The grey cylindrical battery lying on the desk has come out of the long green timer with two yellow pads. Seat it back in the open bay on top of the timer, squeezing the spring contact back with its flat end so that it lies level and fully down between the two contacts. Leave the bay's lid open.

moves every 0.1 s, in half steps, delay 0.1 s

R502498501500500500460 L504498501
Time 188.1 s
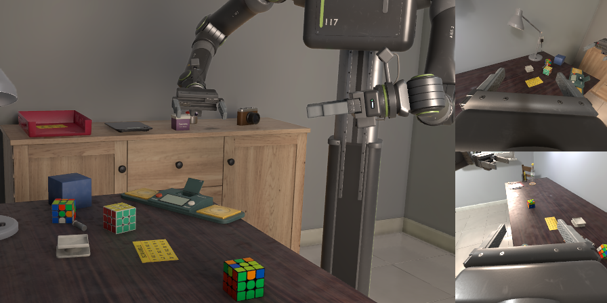C511 R486548620518530406402497480110e490492732 L540532527403519515516507598110e626531584

R495498496503500503460
R482500490507498504460
R461502476514494508500
R436504462523492513500
R421502451528490517460
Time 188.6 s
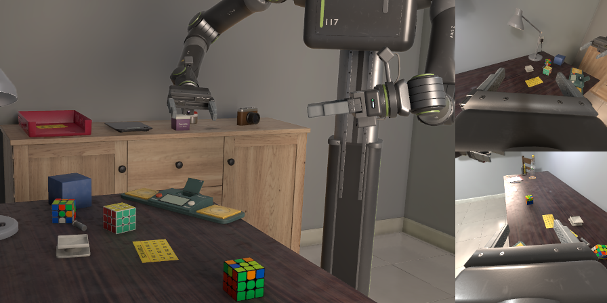C511 R480548616520538410403494476088e483490728 L541531527403519515516507598110e626531584

R417500450530488517460
R419500451530486517468
R418502453531486515500 L503498503
R416504454533488516500
R416504454531488515500
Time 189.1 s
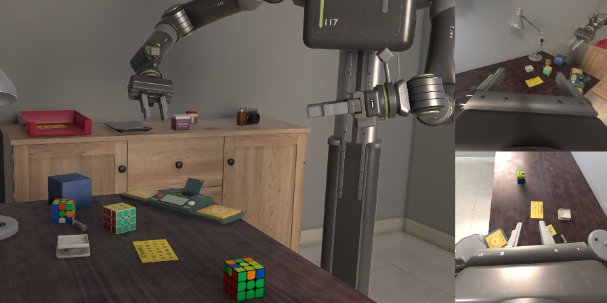C511 R456549601522565427409488461034e464485709 L540532527403519515516506599110e626531584

R416502452531484514500
R416502452531482514500
R417504450530482511500
R419504451530482511500
R424502452528482510500
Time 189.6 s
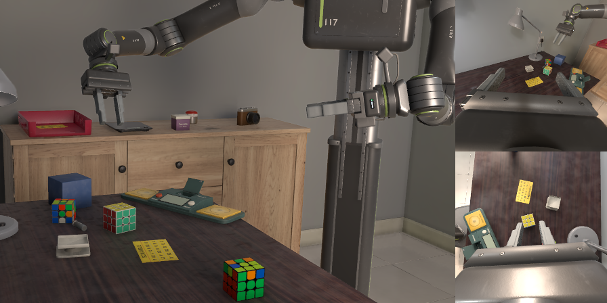C511 R431551587523585453417492444034e458498680 L540532527403519514516507599110e626532584

R432502457527482508500
R449500468522484504500
R471500479513490504500
R486500492507494504500
hold
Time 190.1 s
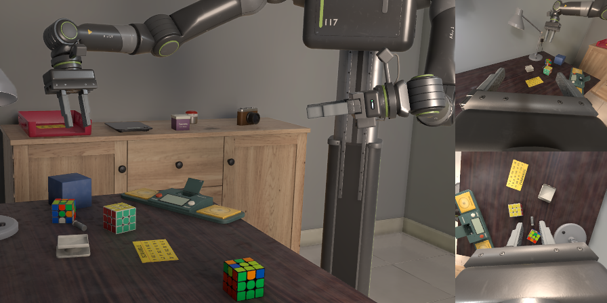C511 R416552578523594474425500433034e458497644 L540532526403519515516506599110e626532584

hold
hold
hold
hold
hold
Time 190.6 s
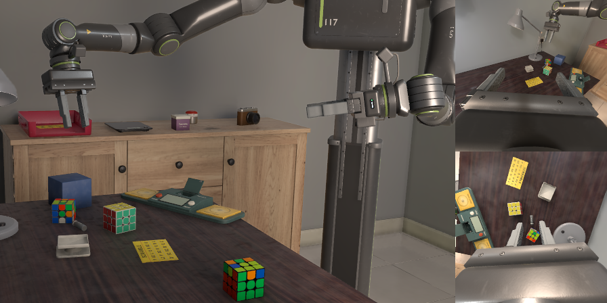C511 R416552578523594475426500433034e458496642 L540532527403519515516506598110e626532584

R508494502
hold
hold
hold
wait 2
R506502502 L503502503
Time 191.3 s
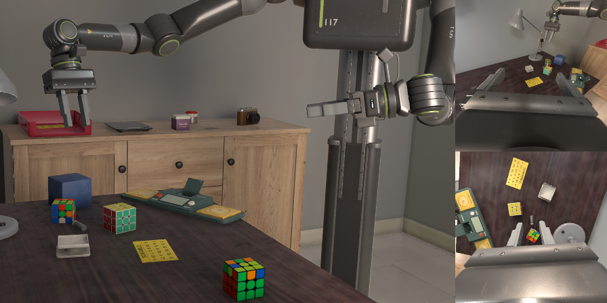C511 R416551578523594475426500433034e458497642 L540532527403519515516506598110e626532584

R505510504e502510488 L503510503e497510495
R503522503e501524490 L504522501e497524495
R503532503e501534490 L502532501e498534493
R504538501e502538488 L502540501e497536495
R504546501e505540485 L501550502e497538497
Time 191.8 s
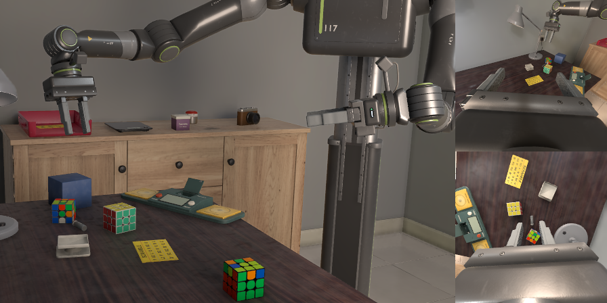C511 R416557578523594475426500433034e458502642 L540537527403519515516507598110e626537584

R504546501e505540485 L503548503e499538498
R503540503e502538488 L504540501e497536495
R503536503e501538490 L504538501e498536493
R503536503e501538490 L504538501e497538495
R504538501e502538488 L503540503e497538495
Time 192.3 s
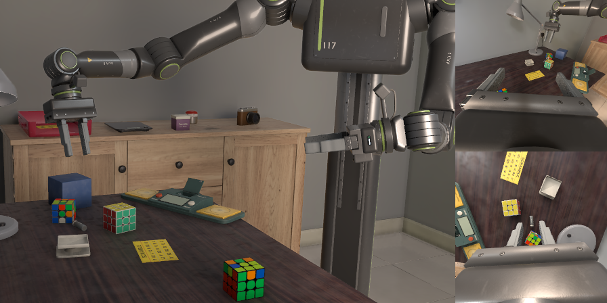C511 R416569578523594475426500433034e458513642 L540550527403519515516507598110e626548585

R504536501e502538488 L501536502e497536495
R506536502e501538490 L502536501e497536495
R503534503e501536490 L502536501e497536495
R503536503e501536490 L504538501e497536495
R504532501e501536490 L503534503e497536495
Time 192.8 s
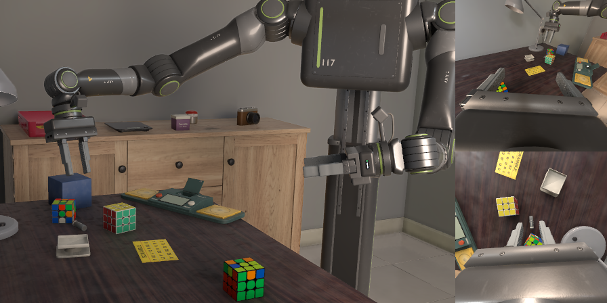C511 R416581578523594475426500433034e459524642 L540561527403519515516506599110e626559585

R504534501e501536490 L503534503e497536495
R503536503e502536488 L501538502e497536495
R503536503e501536490 L502538501e497536495
R504534501e501538490 L502536501e497536495
R504536501e501538490 L504538501e497538495
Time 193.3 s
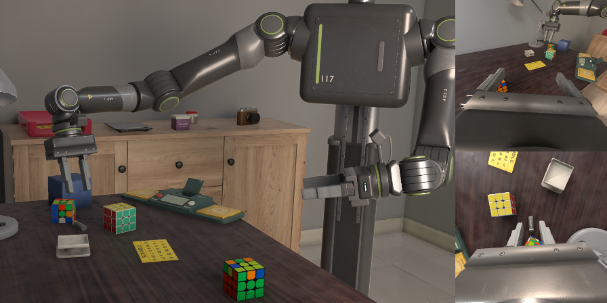C511 R416591578523594475426500433034e458535641 L540571527403519515516506598110e626570585

R503536503e501538490 L504538501e497538495
R503532503e500536492 L503532503e497538495
R503522503e498532493 L501522502e497534495
R504510501e500518492 L501512502e497518495
hold
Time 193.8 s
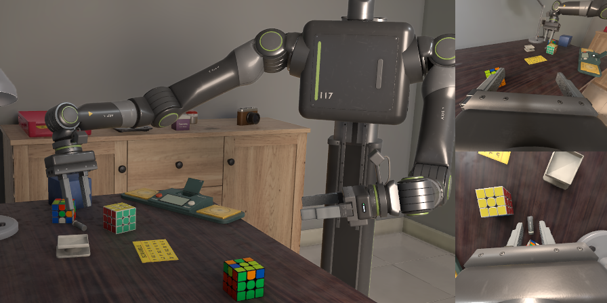C511 R416601578523594475426500433034e458546642 L540581527403519515516506599110e626581585

hold
hold
hold
hold
R505512506
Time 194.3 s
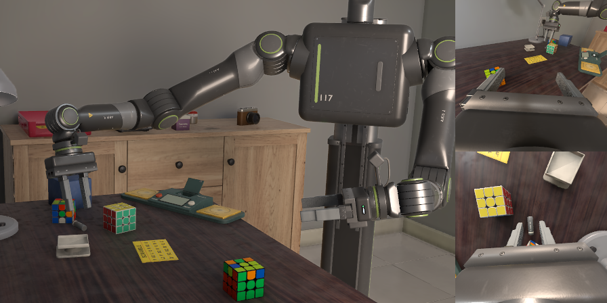C511 R416601578523594475426500433034e458546642 L540581527403519515516506598110e626581584

R504528507
R504540507
R505544506500500500500
R505534504
R504518501
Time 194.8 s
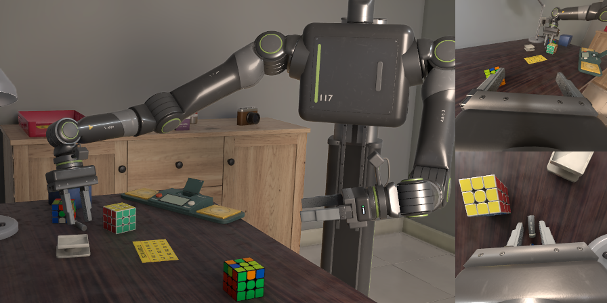C511 R417611579523594475426500433034e460549640 L540582527403519515516506598110e626581584

hold
R503498503
R503498503
hold
R503498503500500500466
L502498501
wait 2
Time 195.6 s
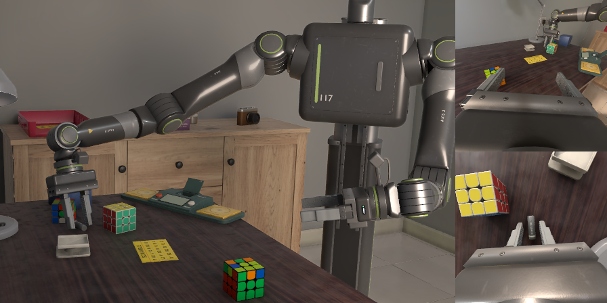C511 R417612579523594475426500433034e460549639 L540581527403519515516506598110e626581584

hold
hold
hold
hold
R504496501
R504486501
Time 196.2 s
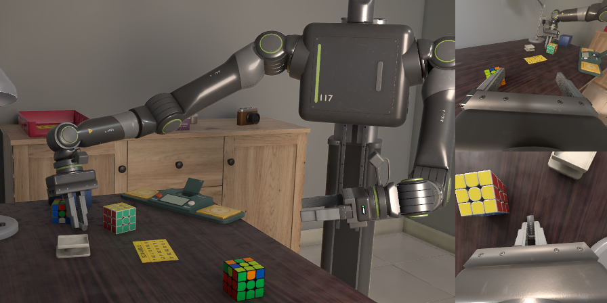C511 R417612579523594475426500433013e460549639 L540581527403519515516507598110e626581584

R505472504502504501500
R507458506503518505500
R511450512505536510500
R519444520504550514500
R530444526502556513500
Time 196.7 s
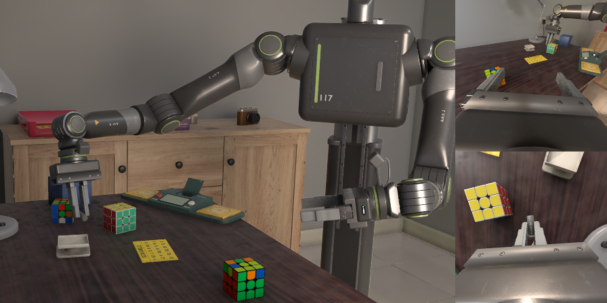C511 R417605580516595475417499444013e459550648 L540581527403519515516506598110e626581584

R538450532501560511500
R543460538500562508500
R546468543498562506500
R549476546495562503500
R552482549493562502500
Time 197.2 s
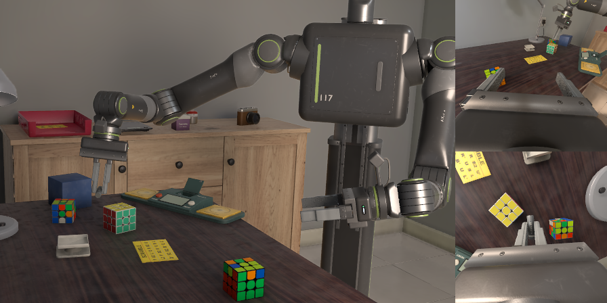C511 R427593589490596474401489497013e457548673 L541581527403519515516506598110e626581584

R552488549491562502500
R552492549492562498500
R552496551491562495500
R554498551489562495500
R554498551490562493500
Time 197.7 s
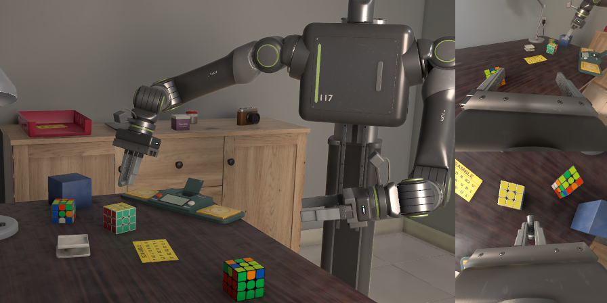C511 R441590603476594477416491553013e457540689 L540581527403519515516506598110e626581584

R552498551490562491500
R552498551491562489500
R552498551491562487500
R552498551493562488500
R552502551494562486500
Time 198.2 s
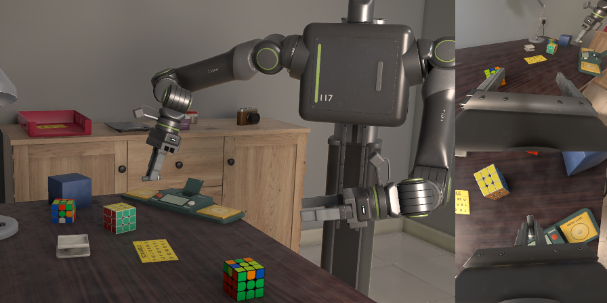C511 R455590617472595484460504591013e458533698 L540581527403519515516506598110e626581584

R552504551494560484500
R552506551497560482500
R550510548499560483500
R547516545501560482500
R544522542503558482500
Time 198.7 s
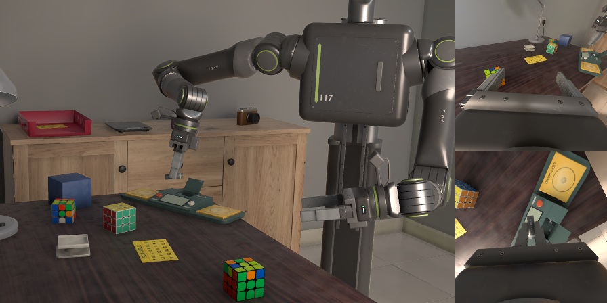C511 R469592630480598494517510598013e459529703 L540581527403519515516507598110e626581584

R534526533505550485500
R522526523506538487500
R511520512505526491500
R505514504502516494500
hold
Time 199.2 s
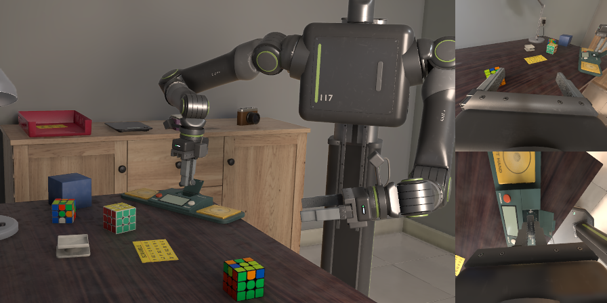C511 R476599638493600504557501582013e463536706 L540581527403519515516507598110e626581584

R502500501
hold
hold
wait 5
R499498502
hold
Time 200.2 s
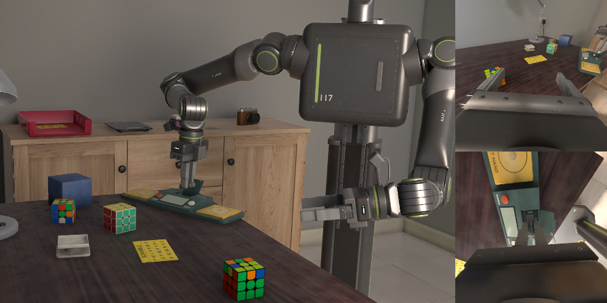C511 R476600638494600504559500581013e464538707 L540581527403519515516506598110e626581584

hold
R501498502
hold
R502500501
R504506499
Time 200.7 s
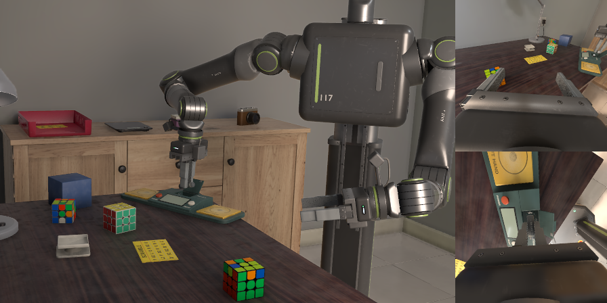C511 R476600638494600504559500581013e464537707 L540581527403519515516506598110e626581584

R507514498
R504518499
R502518501
R502516501
R501512502
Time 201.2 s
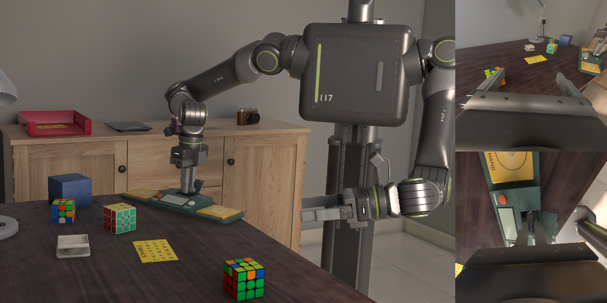C511 R477604637495600504559500581013e468545707 L540581527403519515516506598110e626581584

R499510504
R498508506
R498508506
R496512507
R496512507
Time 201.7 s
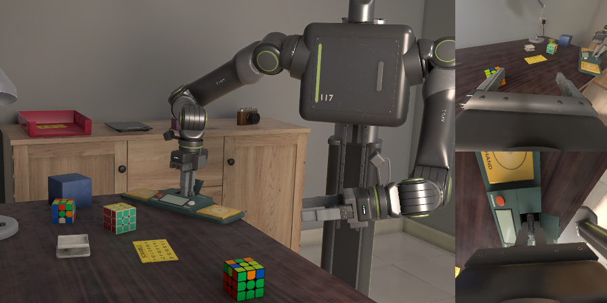C511 R476607638494600504558500581013e471548708 L541581527403519515516506599110e626581584

R498508506
R501502504
R502496501500502500510
R502496501500502500505
R504496501
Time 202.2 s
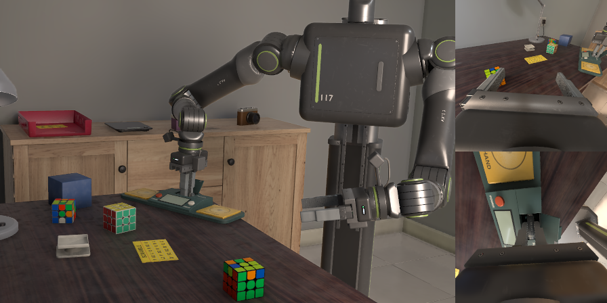C511 R476608638494600504559500581013e471548708 L540582527403519515516506598110e625581584

hold
hold
R502496501
hold
hold
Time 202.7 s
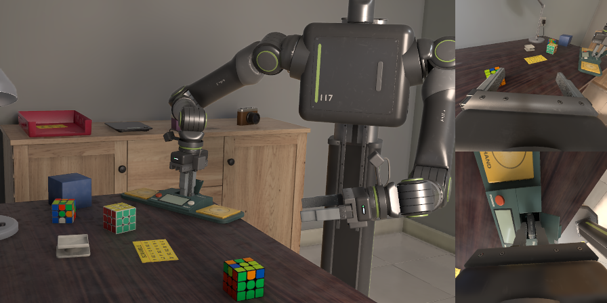C511 R476608638494600504559500581018e471548708 L541581527403519515516507598110e626581584

R502488501
R502478501
R502476501
R501478502501500502482
R496486505511500514500
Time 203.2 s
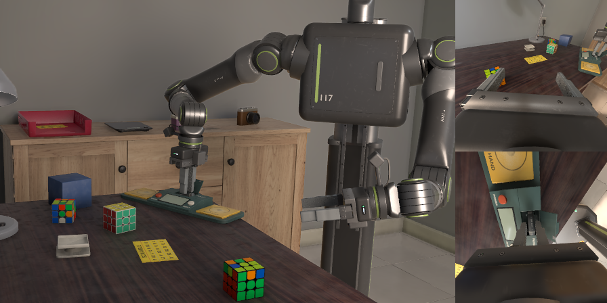C511 R476604638494600504559500581018e468544708 L540581527403519515516506599110e626581584

R491494508517500522500
R496496505512500516500
R501498504
R501504502
R501510502
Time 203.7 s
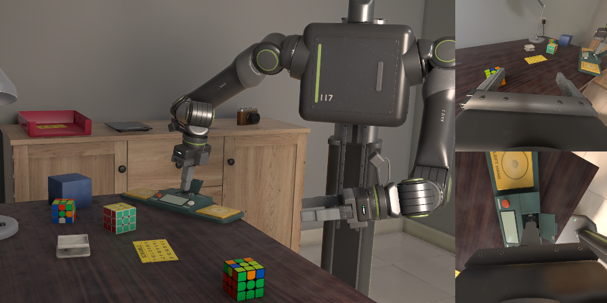C511 R475603639483598512559500581000e473555704 L541581527403519515516506598110e626581584

R501514504
R498514506
R496514507
R493518510
R493518508
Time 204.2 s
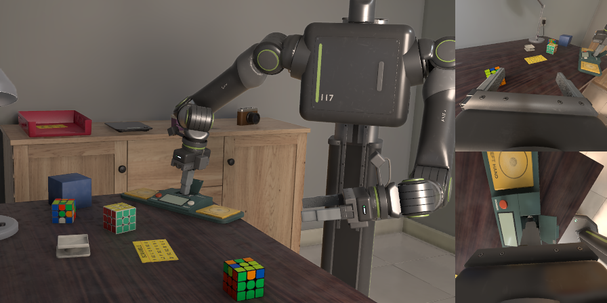C511 R475606639483598512559500581000e475556705 L541581527403518515516506599110e626581584

R496518507
hold
hold
hold
hold
R503524503
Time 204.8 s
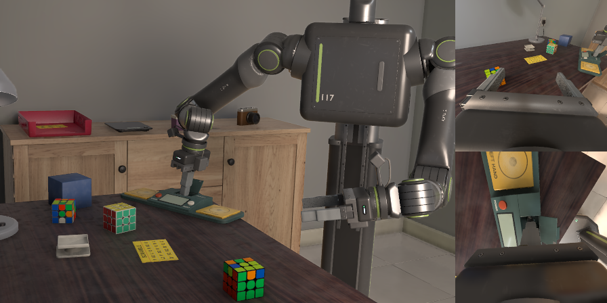C511 R474606639483598511559501581000e475557706 L541581527403518515516506598110e625581584

R509528498
R509530497
hold
R508530500 L498500499
R509530498 L501500498
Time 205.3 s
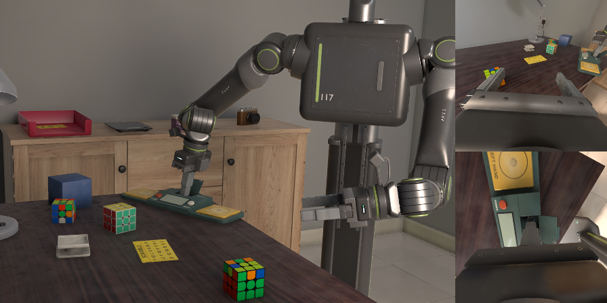C511 R475606639481597513559501581000e478561704 L541581527403518515516507598110e625581584

hold
R509528498
R506514502
R503496503
R504470501
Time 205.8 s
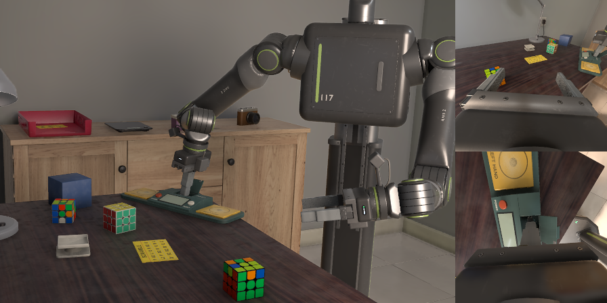C511 R475606639482597513559500581000e477560704 L541582527403519514516506599110e626581584

R504442501
R503430503 L505496504
R503434503500500500540
R502450501500500500540
R502470501500500500540
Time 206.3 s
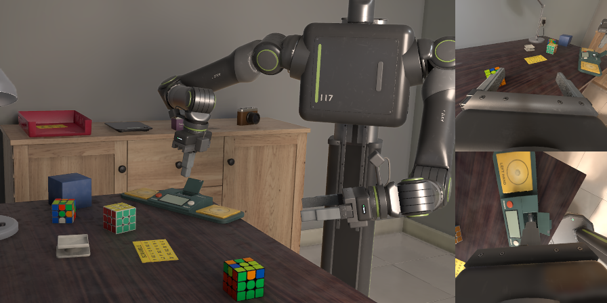C511 R475592639483598512559500581000e463540702 L541581527403519515516507598110e626581584

R501486502500500500540
R501494502500500500539 L501500502
hold
hold
hold
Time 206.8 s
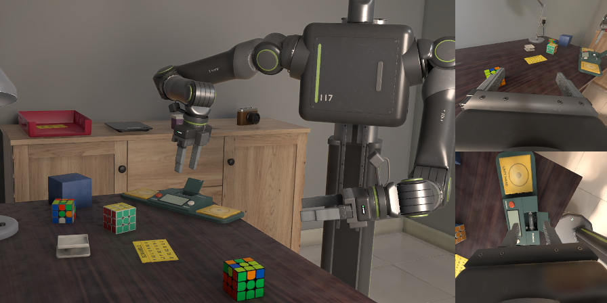C511 R475589639483598512559500580050e459532701 L540581527403519515516507598110e626581584

hold
hold
hold
hold
hold
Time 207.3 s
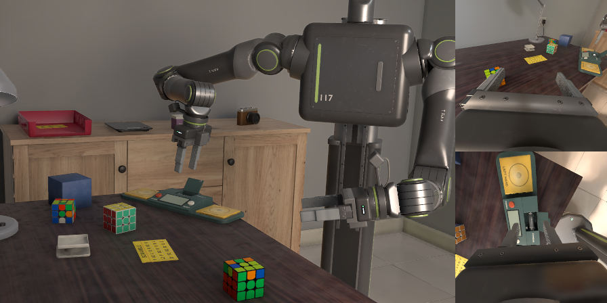C511 R475589639483598512559500581050e459533701 L540581527403519515516506598110e626581584

hold
hold
